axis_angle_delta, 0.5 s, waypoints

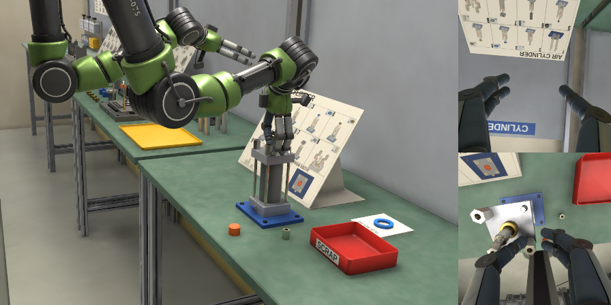R 560 -32 197, 0 0 -100, -4 -100 0, 21, tips 0 -20 146, 12 18 147, -12 18 147. L 616 278 374, 92 0 -40, 0 100 1, 80, tips 0 49 146, 12 -48 147, -12 -48 147. Base. Camera -93 -1102 569, 42 85 -30, 90 -43 4

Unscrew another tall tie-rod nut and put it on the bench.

right position: 0.0 0.0 0.0; rotation: -0.67 0.50 0.55 0.2; gripper: 1.7; thumb: 0.0 0.2 -0.1; index: 0.0 -0.1 0.0; middle: 0.0 0.0 0.0
left position: -0.1 0.0 0.0; rotation: -0.35 0.91 0.22 0.1; gripper: 8.0; thumb: 0.0 0.0 0.0; index: 0.0 0.0 0.0; middle: 0.0 0.0 0.0
base: 0.0 0.0 0.0
